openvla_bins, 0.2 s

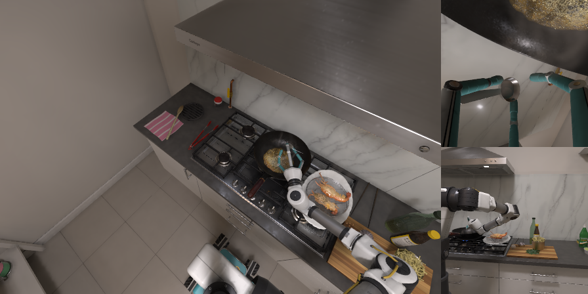R 365 7 1027, 7 -77 63, -99 -15 -8, 52, tips 0 -30 200, 33 19 199, -26 13 199. Base. Camera 1074, 0 -54 -84

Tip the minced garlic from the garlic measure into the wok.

138 138 118 125 109 151 54 128 128 128 128 128 128 128 128 128 128 128 128
